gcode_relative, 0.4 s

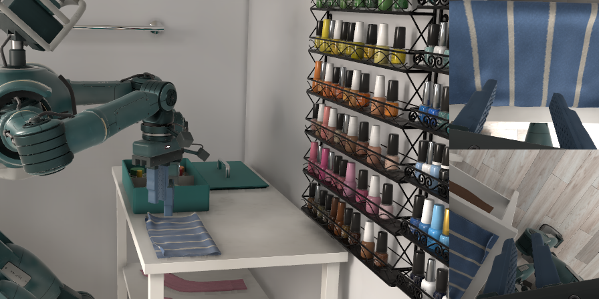R 318 -340 872, 0 0 -100, -70 -71 0, 18. L 382 -74 767, 0 0 -100, -20 -98 1, 60. Base. Camera 128 -1768 1273, 22 95 -20, 98 -22 2

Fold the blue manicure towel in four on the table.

T1 G91 G1 X0.0 Y0.0 Z-0.5 A0.2 B0.1 C-0.1 S17.9
T2 G91 G1 X18.6 Y-28.3 Z-0.8 A0.3 B0.2 C9.6 S59.9
